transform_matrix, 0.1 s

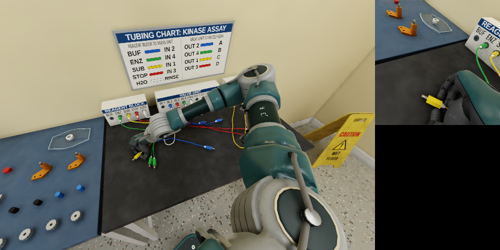R 491 -104 -4, -13 29 -95, 97 25 -5, 9, tips 17 30 106, 18 64 107, 6 43 74, -10 40 66, -22 39 60. Base. Head -41 46. Camera 114 -56 524, 53 -45 -72, -65 -76 0
matrix: -0.217 0.968 -0.126 0.491 0.925 0.245 0.292 -0.104 0.313 -0.053 -0.948 -0.004; gripper: 0.009; thumb: 0.017 0.030 0.106; index: 0.018 0.064 0.107; middle: 0.006 0.043 0.074; ring: -0.010 0.040 0.066; little: -0.022 0.039 0.060
base: 0.000 0.000 0.000
head: -0.707 0.804

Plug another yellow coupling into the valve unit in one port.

matrix: -0.215 0.968 -0.131 0.490 0.925 0.245 0.290 -0.104 0.313 -0.059 -0.948 -0.007; gripper: 0.002; thumb: 0.017 0.035 0.106; index: 0.018 0.060 0.108
